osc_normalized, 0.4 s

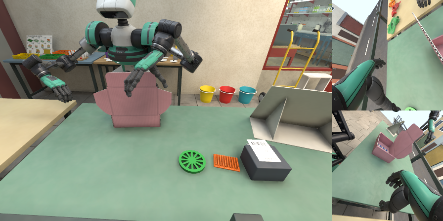R 477 -160 905, 7 5 -100, -4 100 5, 52, tips 15 13 124, 21 81 125, 4 81 125, -13 81 122, -28 83 109. L 543 385 1065, 15 17 -97, -70 72 2, 96, tips 15 24 116, 21 -117 117, 4 -118 118, -12 -119 115, -28 -114 95. Base. Camera 1001 609 1297, -80 -27 -53, -32 95 1

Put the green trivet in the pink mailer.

[0.000, 0.000, 0.000, 0.000, 0.000, 0.000, -0.09, 0.000, 0.000, 0.000, 0.000, 0.000, 0.000, 0.000, 0.000, 0.000, 0.000, 0.000, 0.000, 0.000, 0.000, 0.000, 0.125, 0.406, -0.344, 0.032, -0.033, 0.245, -1.00, 0.000, 0.000, 0.000, 0.000, 0.000, 0.000, 0.000, 0.000, 0.000, 0.000, 0.000, 0.000, 0.000, 0.000, 0.000, 0.000, 0.000, 0.000]
